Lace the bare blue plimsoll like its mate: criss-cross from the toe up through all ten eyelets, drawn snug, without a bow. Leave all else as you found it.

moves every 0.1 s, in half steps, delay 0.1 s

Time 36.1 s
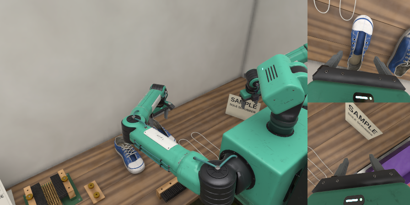C536 R636713532516596523595479522067e705609505 L507736526500600500424500435100e482667437

R551502498497516505500e559538469
R541508491495514505500e554546474
R532514487493510508500e550552477
R523518485491508508500e545558482
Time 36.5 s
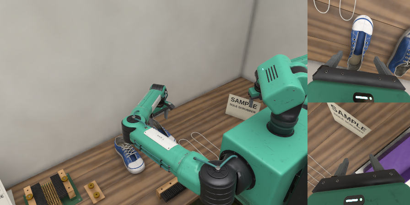C536 R646714532513597518598484511067e719618497 L507736526500600500424500435100e482667436

R514522481489506508500e540566488
R506524478489504508500e533572493
R495526477489502508500e528574498
R486526474488498511500e519576502
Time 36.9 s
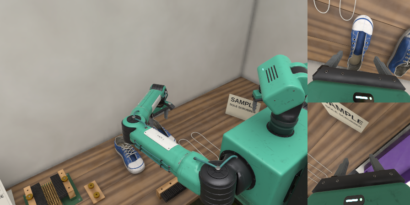C536 R650719528507599510599492507067e728631493 L507736526500600500424500435100e482667436

R478526474488494511500e515576505
R470524476489492508500e503576516
R464522475489490508500e498574519
R458518474489488508500e491570524
